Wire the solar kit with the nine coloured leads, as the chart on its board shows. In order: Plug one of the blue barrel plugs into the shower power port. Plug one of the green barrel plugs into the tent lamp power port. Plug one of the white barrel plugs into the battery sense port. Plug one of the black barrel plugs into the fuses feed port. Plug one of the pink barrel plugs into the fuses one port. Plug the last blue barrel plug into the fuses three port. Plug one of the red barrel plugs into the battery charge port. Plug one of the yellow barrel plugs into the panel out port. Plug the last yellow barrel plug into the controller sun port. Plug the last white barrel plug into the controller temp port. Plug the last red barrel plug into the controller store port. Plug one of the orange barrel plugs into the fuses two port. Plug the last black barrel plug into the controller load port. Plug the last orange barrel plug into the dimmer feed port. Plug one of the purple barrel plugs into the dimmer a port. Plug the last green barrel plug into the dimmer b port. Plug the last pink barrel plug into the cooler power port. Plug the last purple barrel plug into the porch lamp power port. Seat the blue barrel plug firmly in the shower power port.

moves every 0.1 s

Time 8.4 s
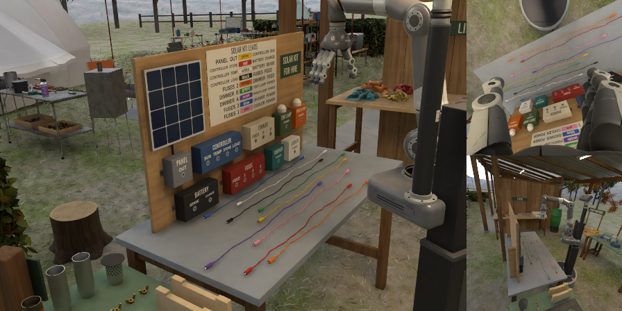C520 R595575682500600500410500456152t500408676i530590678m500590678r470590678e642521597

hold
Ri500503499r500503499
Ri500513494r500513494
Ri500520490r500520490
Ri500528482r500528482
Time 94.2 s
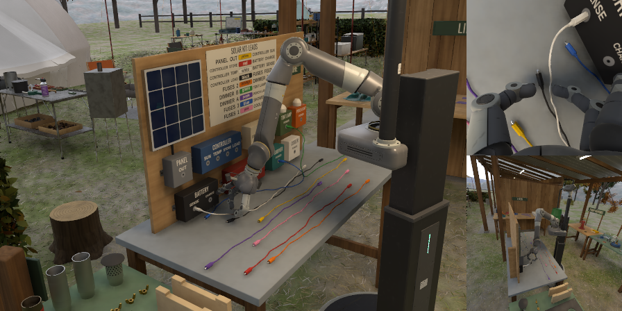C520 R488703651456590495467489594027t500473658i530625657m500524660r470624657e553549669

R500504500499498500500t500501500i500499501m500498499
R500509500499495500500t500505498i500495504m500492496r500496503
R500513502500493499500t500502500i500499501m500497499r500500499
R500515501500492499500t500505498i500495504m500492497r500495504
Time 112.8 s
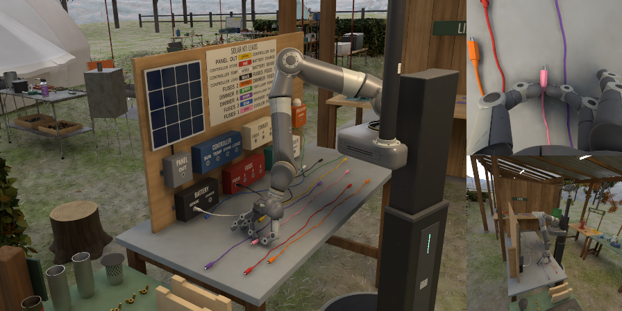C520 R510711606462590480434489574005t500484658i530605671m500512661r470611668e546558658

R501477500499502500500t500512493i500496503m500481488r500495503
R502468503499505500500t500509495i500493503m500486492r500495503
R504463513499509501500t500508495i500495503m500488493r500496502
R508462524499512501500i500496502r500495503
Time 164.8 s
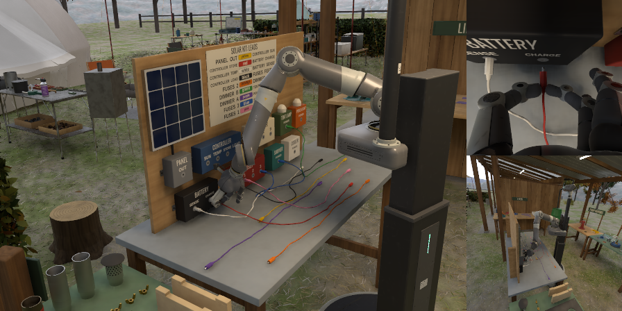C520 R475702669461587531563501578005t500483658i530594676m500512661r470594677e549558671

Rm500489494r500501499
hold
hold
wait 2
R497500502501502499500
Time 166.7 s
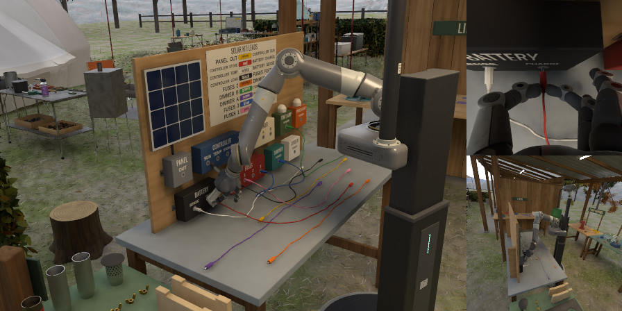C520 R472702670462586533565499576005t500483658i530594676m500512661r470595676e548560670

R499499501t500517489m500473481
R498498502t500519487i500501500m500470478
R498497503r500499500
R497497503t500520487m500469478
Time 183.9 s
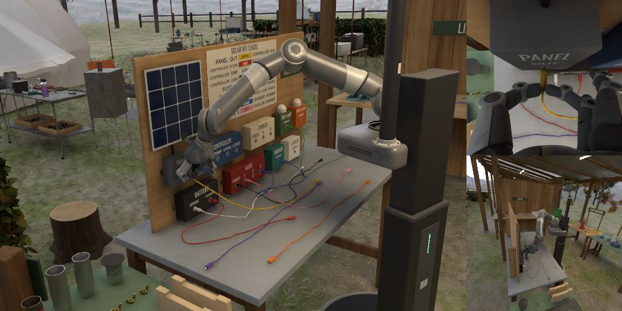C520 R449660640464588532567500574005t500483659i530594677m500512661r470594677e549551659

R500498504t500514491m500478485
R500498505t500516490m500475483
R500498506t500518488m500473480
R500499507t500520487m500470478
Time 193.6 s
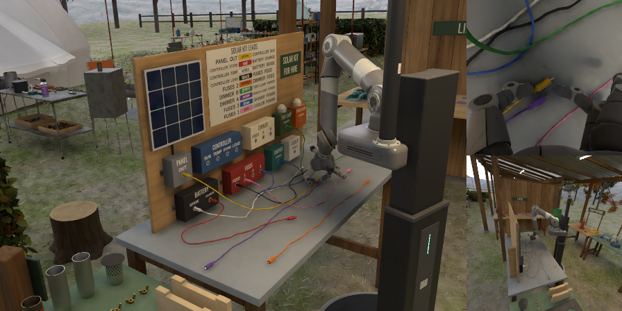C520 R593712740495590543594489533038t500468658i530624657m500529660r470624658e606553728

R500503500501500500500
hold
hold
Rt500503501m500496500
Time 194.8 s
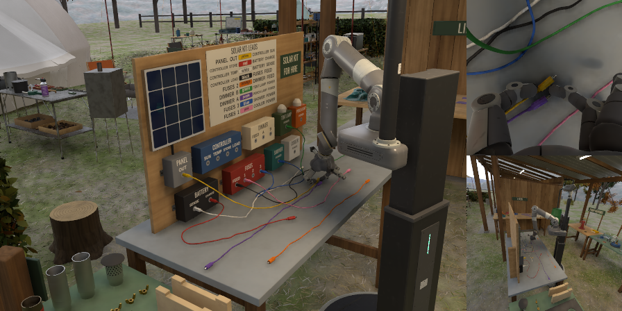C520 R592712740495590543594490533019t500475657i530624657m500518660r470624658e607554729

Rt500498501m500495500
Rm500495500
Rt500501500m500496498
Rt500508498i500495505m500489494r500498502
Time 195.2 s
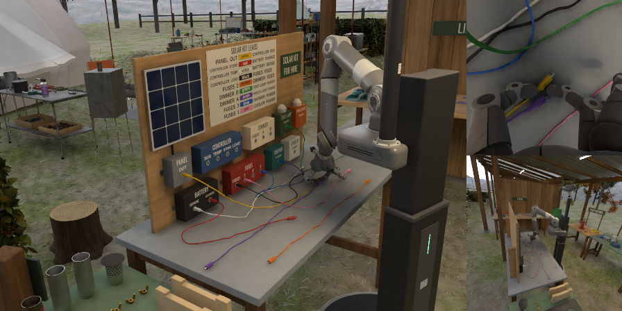C520 R592712740495590543594489533014t500475657i530624657m500513660r470624658e607554729

Rt500514495i500493506m500482489r500494505
Rt500514494i500493506m500481489r500490508
Rt500512495i500492506m500485492r500491507
Rt500513493i500492506m500484491r500492506
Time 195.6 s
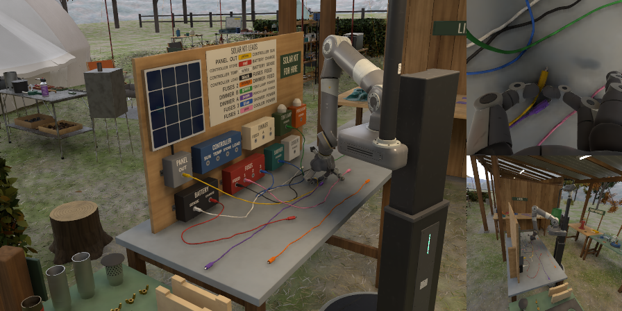C520 R593712740495590543594489533005t500479658i530616664m500507656r470615665e606554729

Ri500492506m500485492r500492506
Rt500516492i500492505m500483492r500492505
Ri500492505m500488495r500492505
Ri500493504r500494504
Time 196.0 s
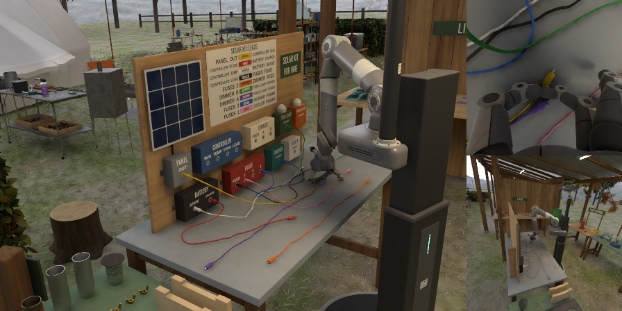C520 R593712740496590544594488533000t500484656i530606671m500502654r470612667e606553728

Rt500512494i500492504m500487494r500492505
Rt500513494r500492505
R500503501i500494503
Rt500513493i500494503m500486493r500492505
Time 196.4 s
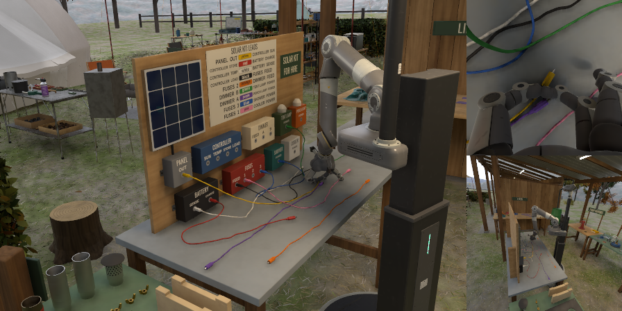C520 R593712740496590544594488533000t500485657i530600674m500502655r470611668e605553728

Rr500492505
R500504501
Rr500492505
hold
R500503501
hold
Rm500485493r500492505
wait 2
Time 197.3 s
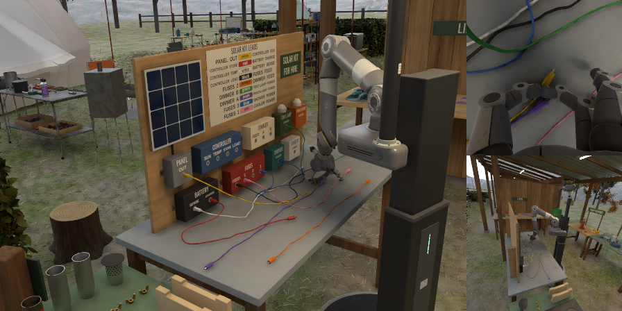C520 R593712740496590544594488533000t500484657i530595676m500502655r470610669e605553728

R500500500500500500500t500514492
Rm500485492
hold
Rm500484491
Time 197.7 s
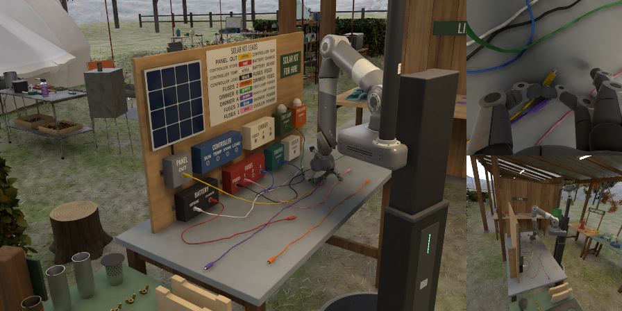C520 R593712740497590544593487533000t500485658i530595676m500502656r470607670e604553727

R500500500500500500500
hold
Rt500514492r500495503
hold
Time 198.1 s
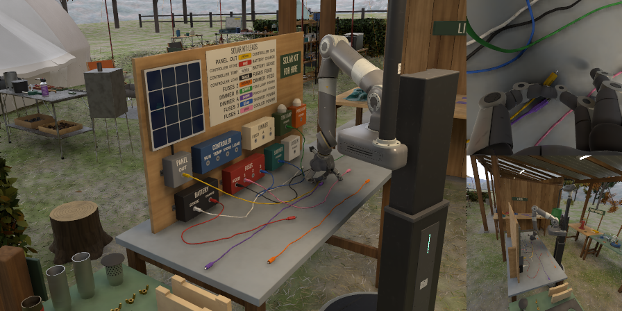C520 R593712740498590544593486533000t500485658i530595676m500502656r470606671e603553727

hold
R500502501t500511492i500502499m500487492r500499501
R499503502499500503500t500501497i500514492m500503499r500507495
R499504502t500488500i500520488m500521503r500510493
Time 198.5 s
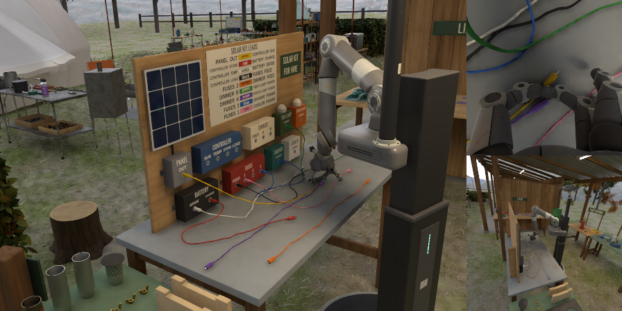C520 R593712740498590544593486533000t500485658i530596676m500502656r470606671e604553727

Rt500483502i500521487m500527504r500516487
R500502500500500502500t500483502i500519486m500526505r500514489
Rt500488502i500512491m500520504r500511491
Rt500491502i500507494m500509501r500505496
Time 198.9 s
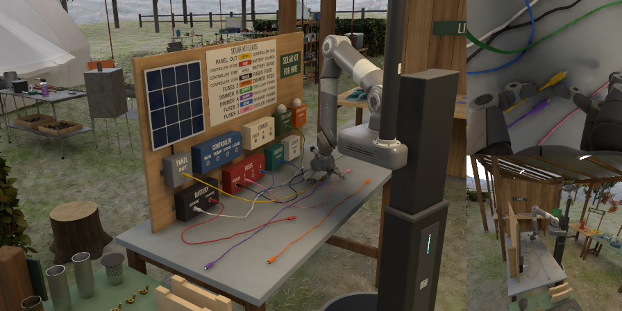C520 R593712740495590543594489533031t500473658i530620661m500527660r470623659e606553728

Rt500492502m500501500
Rr500499501
Rt500494501i500503497m500497500
hold
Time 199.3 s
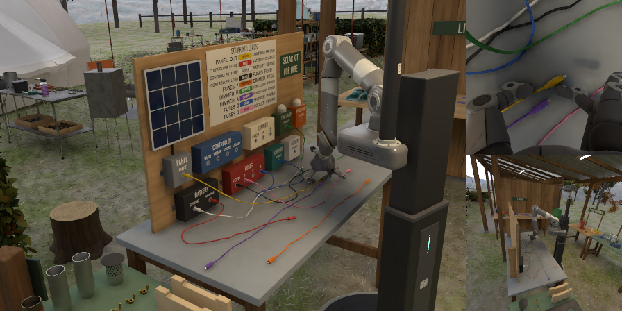C520 R593712740495590543594490533040t500468657i530621660m500531660r470625656e607553729

hold
R500500500t500497502
R500499500
R500496500
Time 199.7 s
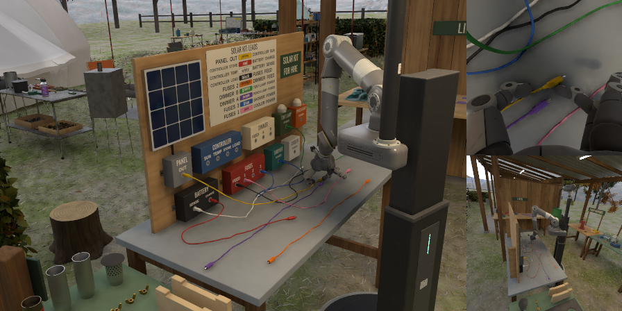C520 R593712740495590543594490533041t500466658i530622659m500530660r470625657e607553729

R499492500t500499502
R499488500t500502500
R500485500t500504499
R501486498
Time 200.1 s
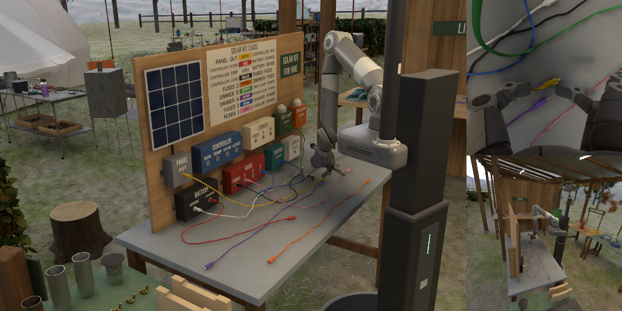C520 R592707740495590543594489533041t500466659i530622659m500530660r470625657e607548726

R502489495
R502493495
R501497497
hold
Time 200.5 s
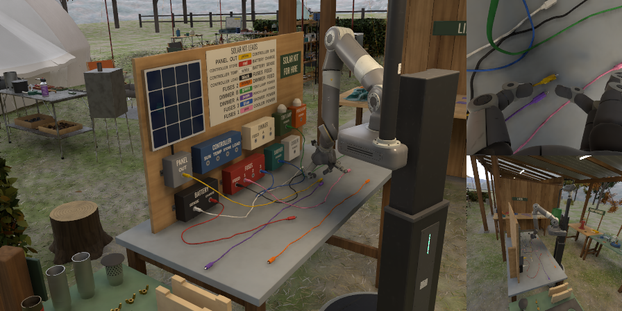C520 R593704738495590543594489533038t500468658i530623659m500530660r470625657e608544724

hold
hold
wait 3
R501503501500507500500t500505500i500502498m500495500
R501505503500514500500
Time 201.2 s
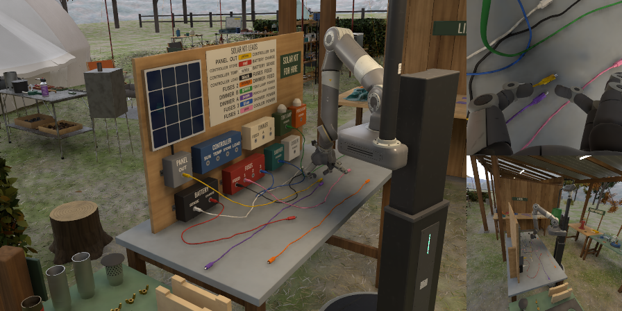C520 R594704739498590544596490526035t500470658i530622659m500528660r470625657e607545724

R501506503500516500500m500495500
R501506502500516500500t500500499m500498499
R501505502500517500500t500504498i500500499m500492497r500497502
R501505502500517499500t500499499i500503497m500498499r500499500
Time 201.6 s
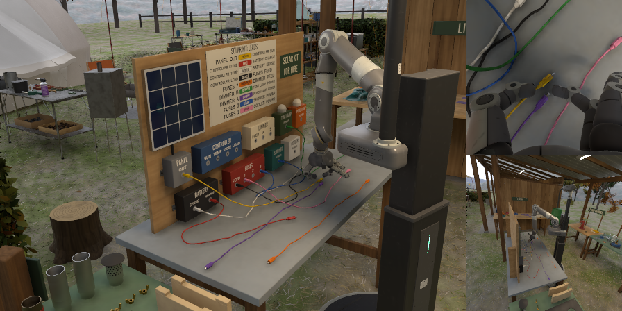C520 R594707740507590543599490504028t500472658i530621660m500524659r470624658e601547723

R500506502500517499500t500503498i500501499m500493497r500498502
R500507502500516500500t500500501m500503502r500503498
R501509502500511500500i500503497
R501510502500506500500i500505496
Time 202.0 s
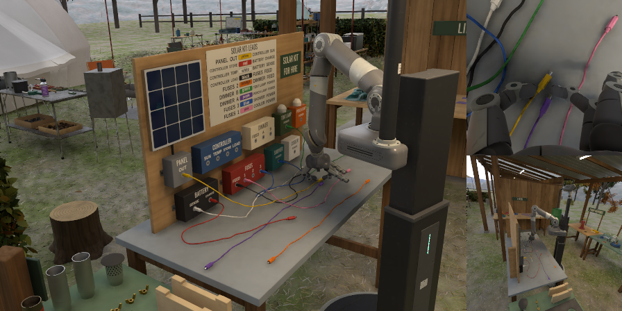C520 R595711741518590540598490480026t500473658i530618663m500523660r470624658e595550722

R501509501
R501507500i500508493m500501500
Ri500505496
Rt500505501m500495500
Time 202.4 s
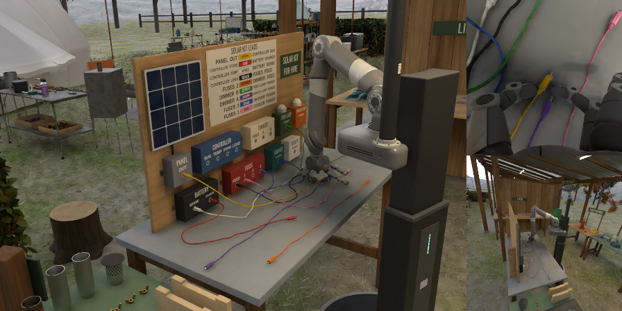C520 R594712741518590540597490479026t500474657i530624657m500524660r470624658e595553723

hold
R501503499m500495500
Rt500503501m500495500
Rt500502501m500495500
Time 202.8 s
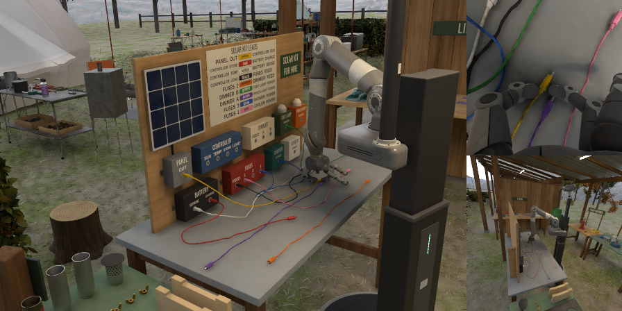C520 R594713741517590540597490479016t500478657i530625657m500518660r470624658e595553723

Rt500502501m500495500
Rt500503501m500495500
Rt500503501m500495500
Rt500503501m500495500
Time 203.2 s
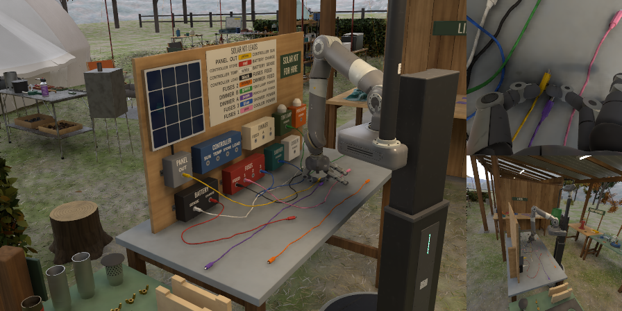C520 R594713741517590540597490479008t500481657i530625657m500513661r470624658e595553723

R502502500t500499500m500499499
Rt500503498i500496503m500492495r500499501
Rt500508495i500493506m500485489r500495504
Rt500512494i500493506m500480487r500492507
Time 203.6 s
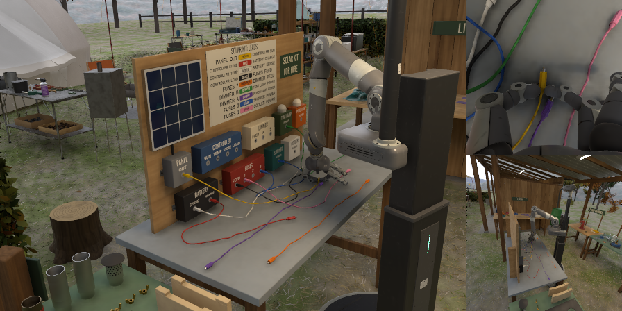C520 R594713741517590540597490479006t500481656i530622659m500511659r470622659e595553723

Ri500492506r500491507
Rt500513494i500492506m500480488r500492506
Rt500514493i500492506r500492506
Ri500492505r500492506
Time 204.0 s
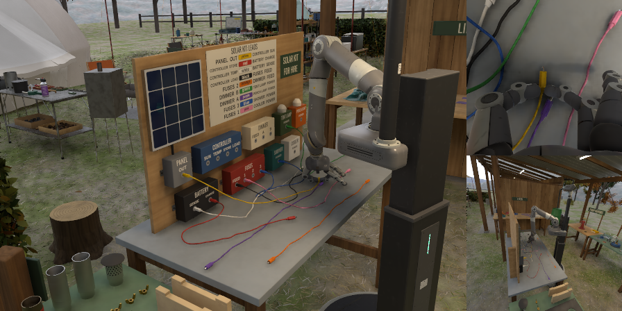C520 R595713741518590539597489479006t500481657i530612667m500510660r470616664e595553723

Ri500492505
R501502500500500500500t500513493i500492505r500492506
R501503500i500492505
Ri500492504
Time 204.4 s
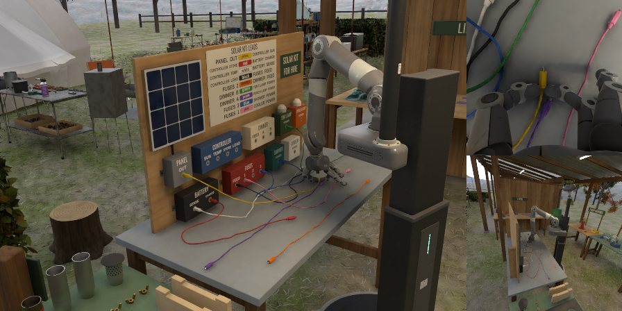C520 R595712741519590539597489479006t500481657i530602673m500511660r470615666e594553723

hold
hold
Ri500496501
hold
hold
R500502501
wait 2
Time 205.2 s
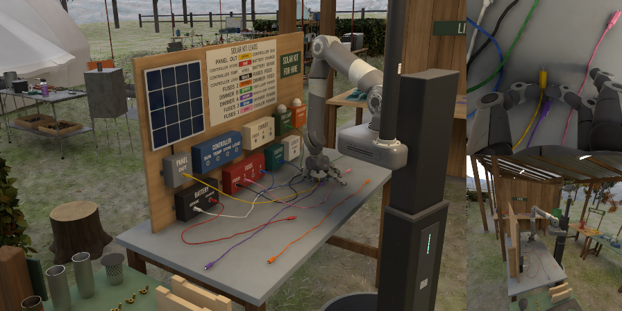C520 R595712741519590539597488479006t500481657i530594676m500511660r470614666e594552723

R500496501
R500488501
R499478500501498501500
R498469497500497501500t500510494i500499501m500485491r500498501e510470486
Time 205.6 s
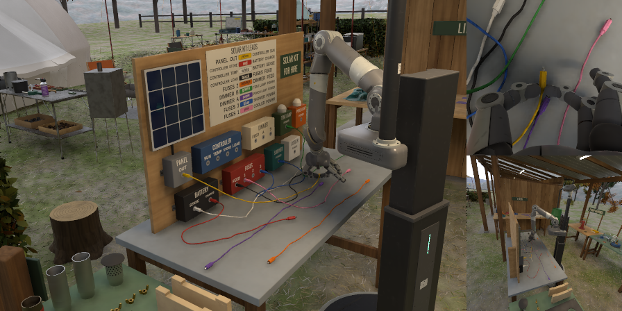C520 R594705741518590540598489481005t500482658i530594676m500511660r470608670e595547720

R491462493500495501500t500507496i500498501m500490495r500498501e509463479
R484459489501493501500i500499501
R474463482501492501500t500508495m500488493r500498501
R467470477500491501500t500510495i500501500m500486492r500497502
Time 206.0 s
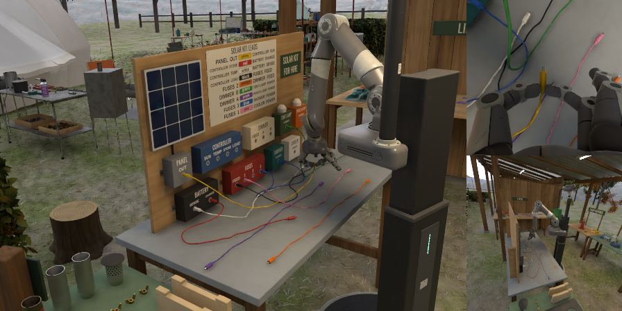C520 R586689734511590542599491492006t500482657i530593677m500511660r470606671e597531709

R462478475500490501500t500511494m500484490r500497502
R460483473500490501500t500512493m500482489r500497501
R459487472501490501500t500511493m500483489r500499500e487492480
R458489471501489501500t500508495i500498501m500488493r500498501
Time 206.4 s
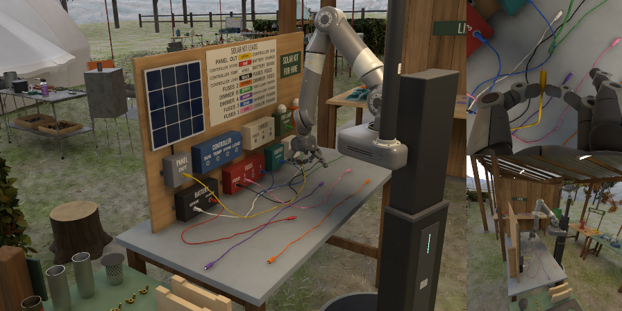C520 R570682724504590544600493505005t500482658i530594677m500511660r470602673e592524697

R458490471500489501500t500507496i500499500m500490494r500496502
R458490472500489502500t500506496m500491495
R458490472500488502500i500501499r500497501
R458490471500488502500r500498501e491498486
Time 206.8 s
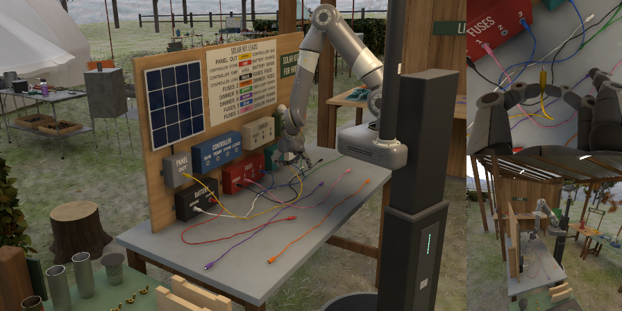C520 R551677710495590544597495523006t500482658i530593677m500511660r470599675e586522688

R459490471501488502500r500498501e491499488
R458490472501488502500
R458490472500488502500
R458490472500488502500
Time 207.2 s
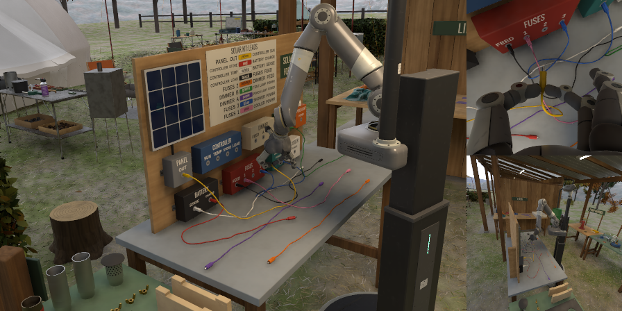C520 R532673697484589543591496540006t500482658i530594676m500511660r470597676e582521682

R459490472500489502500
R459490471500489502500t500507496m500490495
R458489471500489502500t500506496m500491495r500499500e491504493
R458489472501489501500e490506495
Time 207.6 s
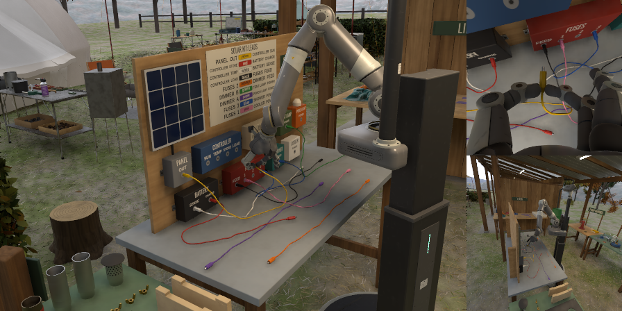C520 R511667682474588540582498557006t500482658i530594676m500511661r470596676e578522677

R458490473501490501500t500507496i500501500m500489494
R458490472500490502500m500490494r500499500
R458490474500491502500t500508495m500488493
R459490477500492502500t500507496i500499501m500490494r500498501
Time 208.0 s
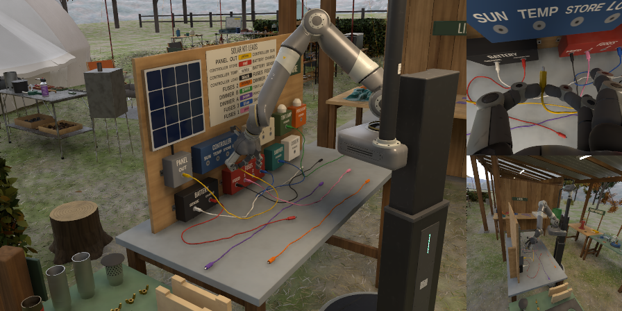C520 R493663670467587536573499568005t500482658i530595676m500511661r470595676e572526674

R462492483500493502500t500506496m500491495
R466493489500494501500t500507496i500499500m500489494
R472495496500496501500t500509495m500487492e491511505
R477497502t500510494m500485491r500501499
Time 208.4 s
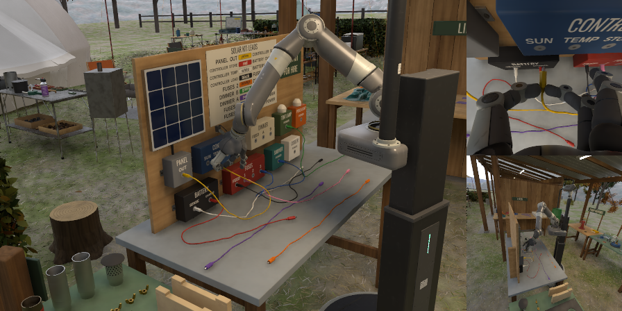C520 R479660666464587534568499573005t500482658i530594677m500511661r470594677e567531674

R484499506t500511493m500483489
R490499506t500508495i500499500m500488493r500499500
R496499504t500506496m500491495
Rr500499500
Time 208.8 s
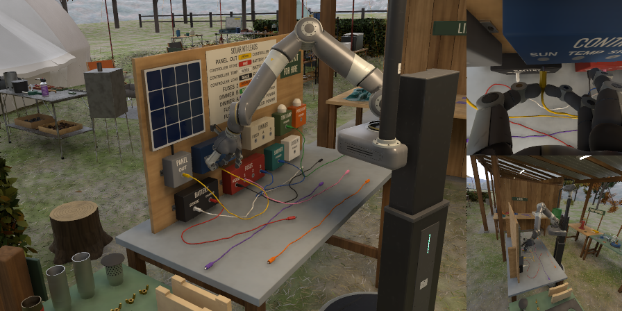C520 R474660668464587534568500573005t500482658i530593677m500511661r470594676e565533675

Ri500501500
Rr500501500
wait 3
R497499503499499500500
R494498506498499499500
